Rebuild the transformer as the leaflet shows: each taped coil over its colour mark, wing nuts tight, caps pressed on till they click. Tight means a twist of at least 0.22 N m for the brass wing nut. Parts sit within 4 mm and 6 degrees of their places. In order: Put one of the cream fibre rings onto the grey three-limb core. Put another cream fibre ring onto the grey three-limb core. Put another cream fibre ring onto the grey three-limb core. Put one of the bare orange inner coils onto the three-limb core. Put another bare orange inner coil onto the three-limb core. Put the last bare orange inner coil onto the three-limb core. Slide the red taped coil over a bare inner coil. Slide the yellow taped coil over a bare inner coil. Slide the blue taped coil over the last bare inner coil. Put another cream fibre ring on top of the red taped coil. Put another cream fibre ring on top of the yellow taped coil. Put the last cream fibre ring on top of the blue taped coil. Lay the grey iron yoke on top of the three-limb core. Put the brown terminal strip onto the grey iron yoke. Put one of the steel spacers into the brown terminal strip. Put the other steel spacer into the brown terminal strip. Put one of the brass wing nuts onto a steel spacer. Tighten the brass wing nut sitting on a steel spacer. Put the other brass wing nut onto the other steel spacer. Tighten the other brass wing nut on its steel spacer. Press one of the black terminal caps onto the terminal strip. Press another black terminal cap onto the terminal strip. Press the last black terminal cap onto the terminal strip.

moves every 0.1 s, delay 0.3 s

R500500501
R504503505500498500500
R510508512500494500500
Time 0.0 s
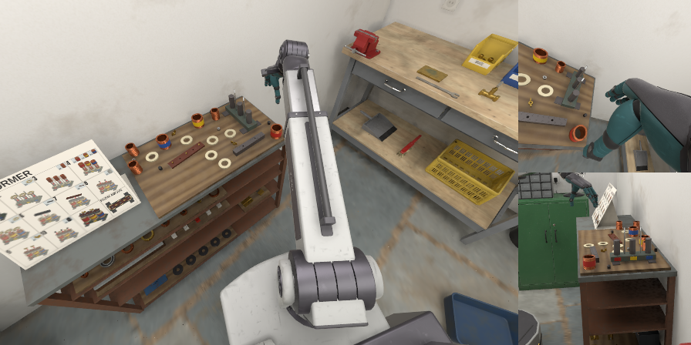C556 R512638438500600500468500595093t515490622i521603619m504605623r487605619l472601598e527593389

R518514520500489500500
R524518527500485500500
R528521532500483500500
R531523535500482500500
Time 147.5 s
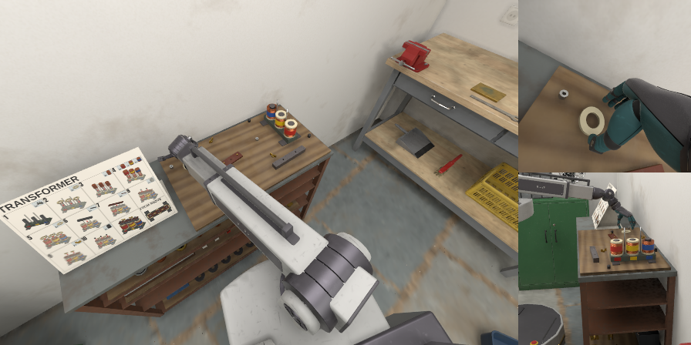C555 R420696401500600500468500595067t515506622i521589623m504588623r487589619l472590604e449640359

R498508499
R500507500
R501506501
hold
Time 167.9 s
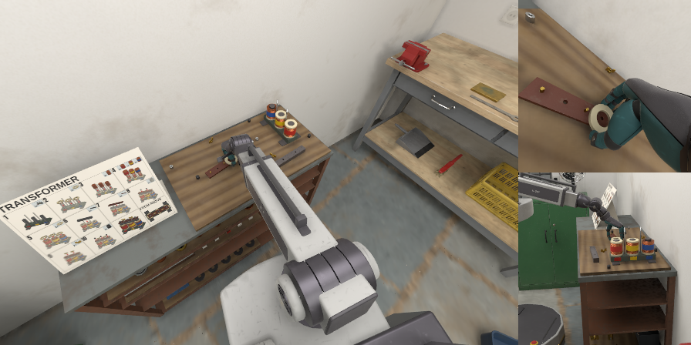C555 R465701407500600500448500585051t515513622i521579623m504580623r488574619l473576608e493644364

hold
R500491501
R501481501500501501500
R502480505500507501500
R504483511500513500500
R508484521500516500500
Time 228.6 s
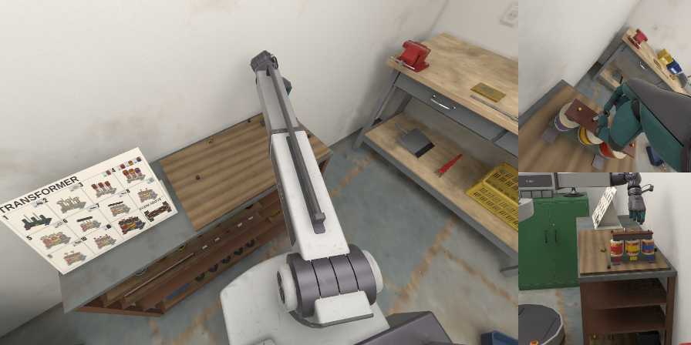C555 R520662468496600497583505556000t517535604i519559604m507532570r492529564l483531557e506611426

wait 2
R500501500
R499503500
R499505500
R499505500
R500505500
R500505501
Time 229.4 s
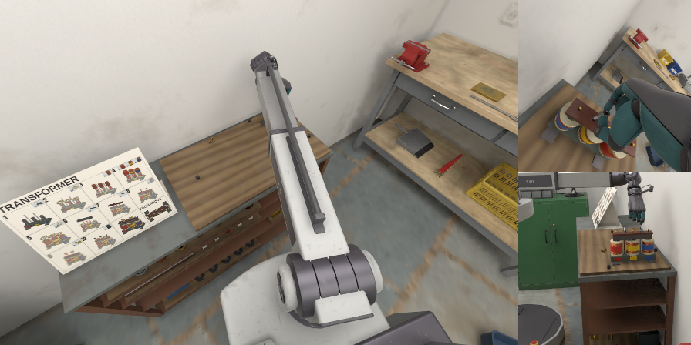C555 R519663468496600497582505556000t517535604i519559604m507532570r492529564l483531557e506612426

R500505501
R500504500
R500504500
R500505500
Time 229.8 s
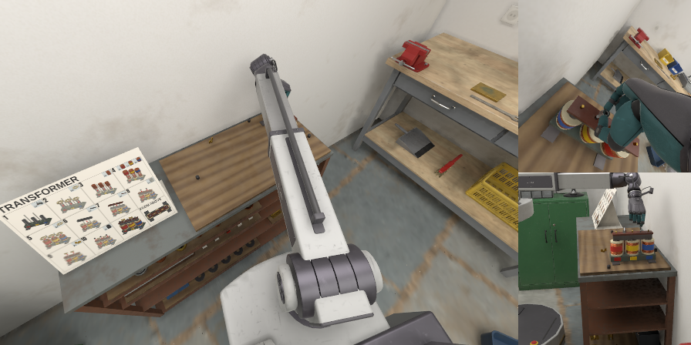C555 R519666468496600497582505556000t517535604i519559604m507532570r492529564l483531557e506614426

R500506500
R500506500
R500505500
R500505501
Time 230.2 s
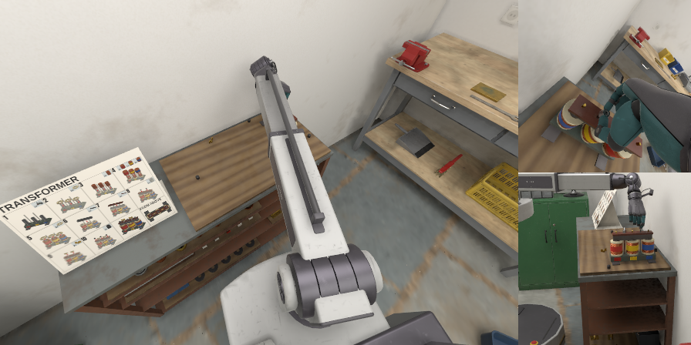C555 R519668468496600497582505556000t517535604i519559604m507532570r492529564l483531557e506616426

R500505501
R500505500
R500504500
hold
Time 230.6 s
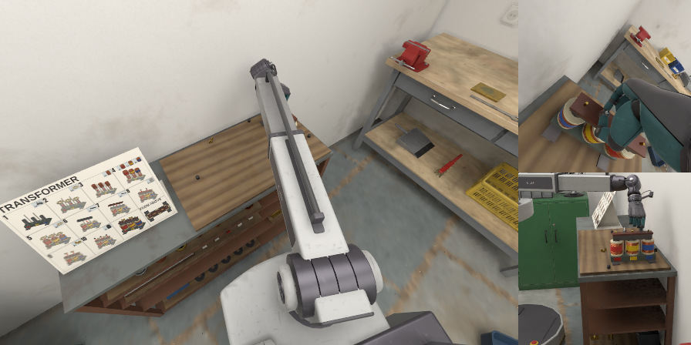C555 R519670468496600497583505556000t517535604i519559604m507532570r492529564l483531557e506618426

hold
Rt500503498i501496498r500500499
Rt500499500i500499500r500500501l501500500
R500499501i500501500r499500500l499500500
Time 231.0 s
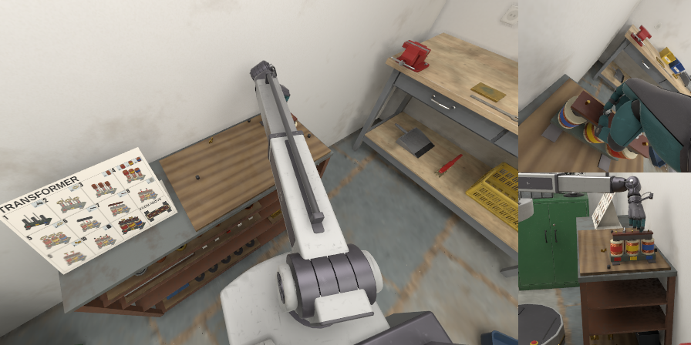C555 R519671468496600497582505556000t517535604i519560604m507532570r492529564l483531557e506619426

Rt500499500r500500499l499500500
R501500500t500499500i500501500r500500499l500500501
Rt500498500i500501500l501500500
R500500500t500495500i499505500m500500501r500500501l501500501
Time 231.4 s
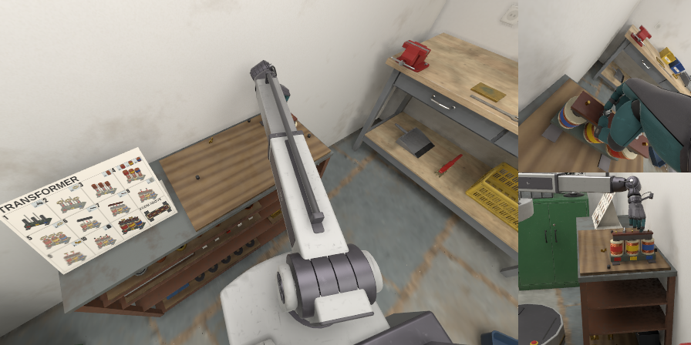C555 R519671468496600497582505556000t517534604i518561605m507532570r492529564l482531556e506619426

Rt500492501i499508501m500501508r499501505l500500506
Rt500494501i499506501m500501511r499501506l501499507
Rt500498499m500503512l500501507
Rt500500499m499503509r500500506l500501504
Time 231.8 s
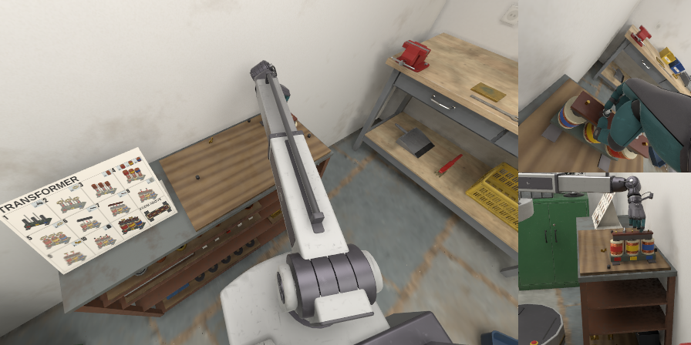C555 R519671468496600497582505556005t517529605i518566605m507532572r492529566l482531558e506619426

Ri500500499r500500506l500501503
hold
Rm500501502r500502504l500501506
R500494501
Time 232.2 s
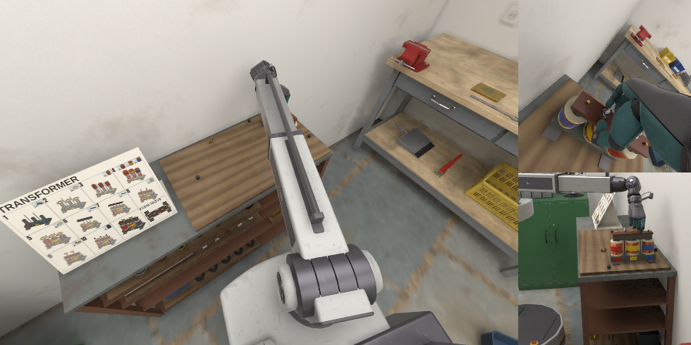C555 R519671468496600497582505556011t517526604i517569606m506535585r492530574l482531565e506619426

R500484501
R500479491500497499500
R500480476500491499500
R500489461501488499500
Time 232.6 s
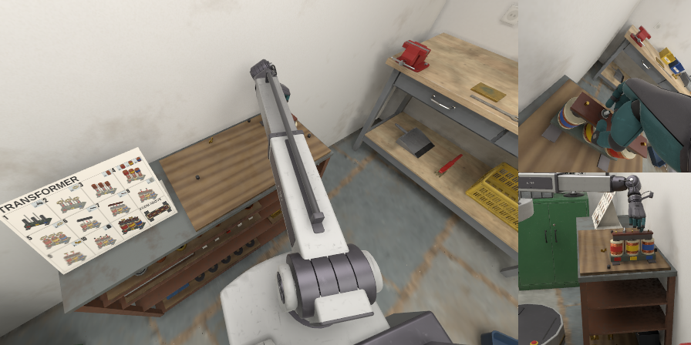C555 R519668468496600498582505556011t517526604i517569605m506536586r492532578l482532570e506616426

R501504448501488499500
R500515443500489499500
R500522444500491499500
R500527446500492500500
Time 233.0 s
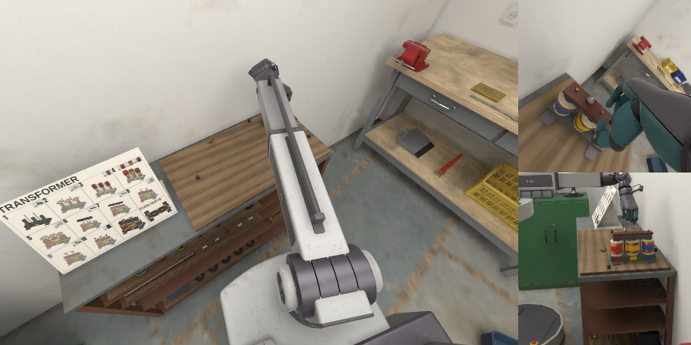C555 R520664451498600498572503569011t517526604i517569605m506536586r492532578l482532570e508613406

R500532449500491500500
R500536454500491500500
R500539461500492499500
R499538471499493499500
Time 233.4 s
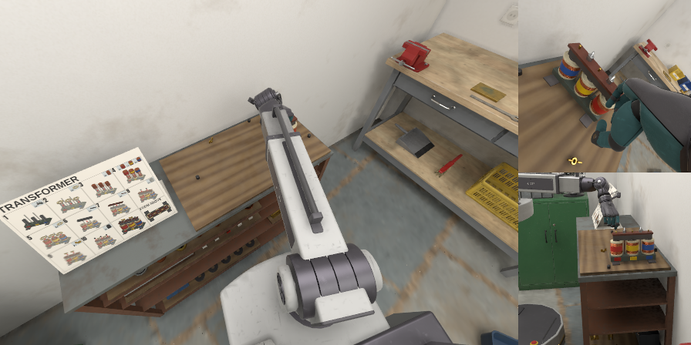C555 R520675427499600499562501579011t517526604i517569605m506536586r492532578l482532570e512623379

R499535482499493500500
R500529490500495500500
R501521495500497500500
R501513499500498500500
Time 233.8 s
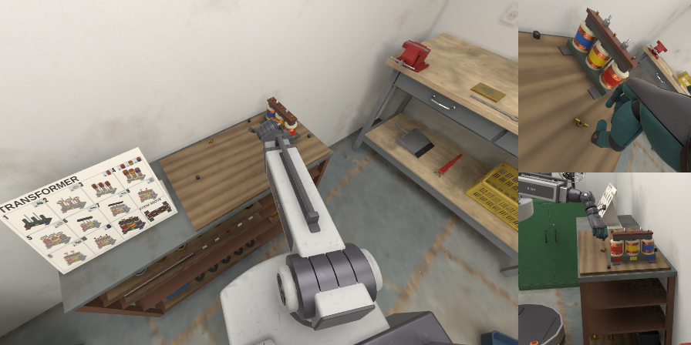C555 R520692413500600500552500585011t517526604i517569605m506536586r492532578l482532570e514636365

hold
R500501501
hold
hold
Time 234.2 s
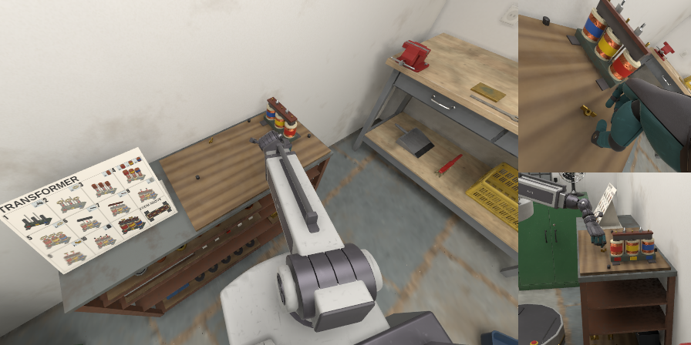C555 R520698412500600500549500587011t517526604i517569605m506536586r492532578l482532570e515641363

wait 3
R497506503500499500500t500504500i500497500
R494512504t500505500i500496500
R496514503i500496500
R499513502i500496500
R500510501i500499500
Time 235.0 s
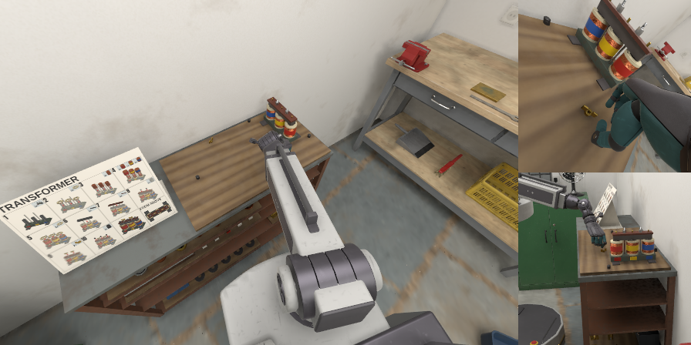C555 R519700412500600500549500587009t517528604i518568605m506536586r492532578l482532570e514643364

R500506501t501501498i501495498m500500499r500499498l501500500
R500503501t500498500i500499500m500500501r499500500l500500501
Rt500499500i500499500
Rt500500501i500501501m500500501
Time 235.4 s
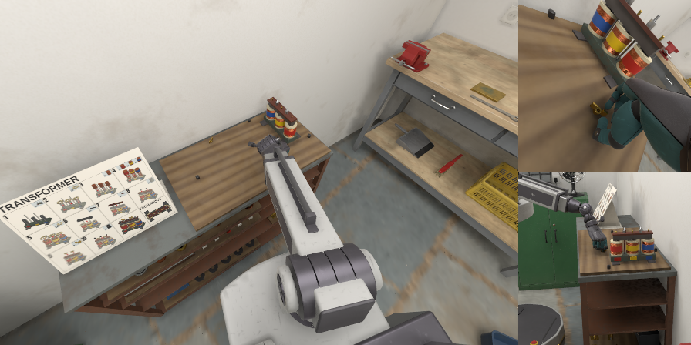C555 R519705413500600500548500587004t517531604i518564605m506536586r492532578l482532570e514647364

Ri500501500
Rt500501500i500498499
Rt500504500i501495499
Rt500505500
Ri501496499
Rt500503500i500495499
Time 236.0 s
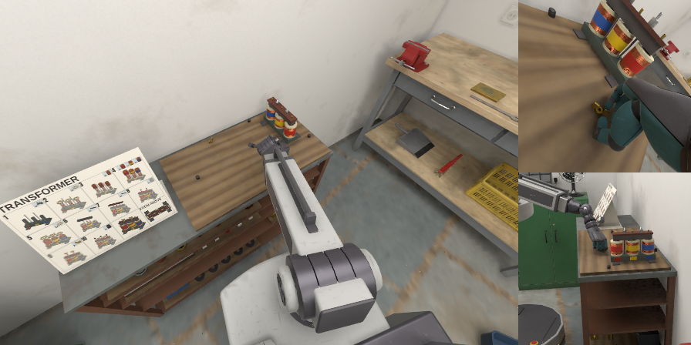C555 R518705413500600500549500587002t518532604i518562604m506536587r491532579l482532571e514647364

Rt500502500
Rt500502500i501496499
Rt500503500i501497499
Rt500502500i500499500
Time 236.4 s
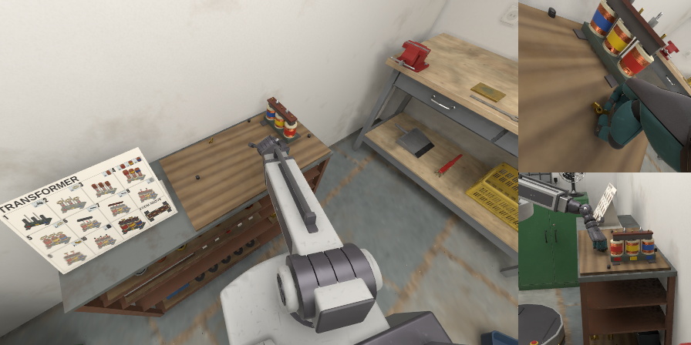C555 R518705413500600500549500587000t518537604i519556603m506536587r491532579l482532571e514647364

Rt501505496i501495496m500500498r500499498l501500499
Rt502511492i502489492m500498496r501499496l502499497
Rt502515488i503485488m500498496l502499496
Rt502515490i503487490m500498496r500499496l502499496
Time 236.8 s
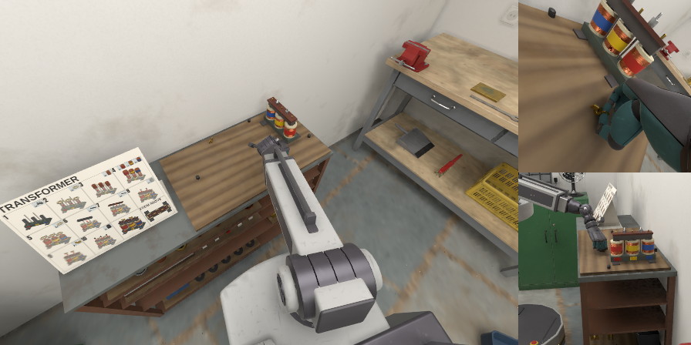C555 R518705413500600500549500587000t517539605i520554603m506536587r491532579l482532571e514647364

Rt502516490i503486490m500498496r500499496l502499496
Rm500498496r500499496l501499496
Rt502516489m500499496r500499496l501499496
Rm500499496r500499496l501500497
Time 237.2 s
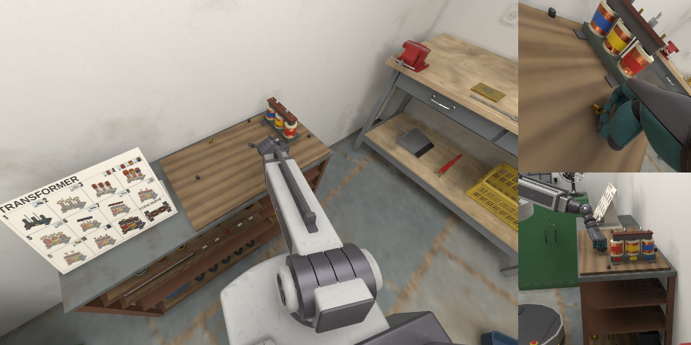C555 R518705413500600500549500587000t518540603i520552602m506534582r492531575l483531566e514647364

R501499501m500499496r500499496l501500497
R501490501500501501500m500499496r500499496
R501479502499503501500m500499496r500499496l500501498
R502467507499508501500
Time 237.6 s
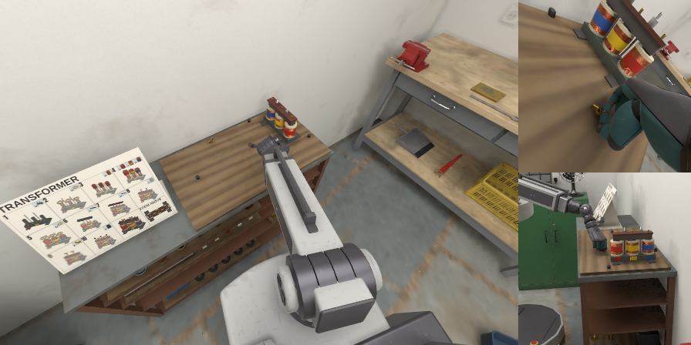C555 R519705413500600500549500587000t517540603i520552602m506532577r492529571l484530561e514647364

R505459515499514501500m500500497r500500496l500501499
R509453525499517501500
R512451534499518501500
R515454541499518501500i503486489m500501498r500500497l500500499
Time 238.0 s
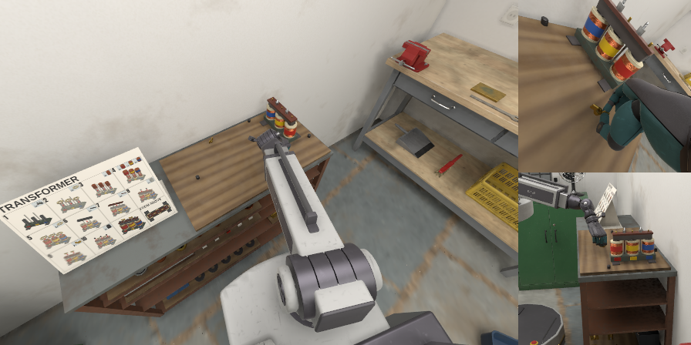C555 R519694415499600499556501583000t517540603i520552602m507531573r492528567l483530558e513636369

R516457544499518500500
R517462545499519501500
R516469544500520501500
R512481535500519501500
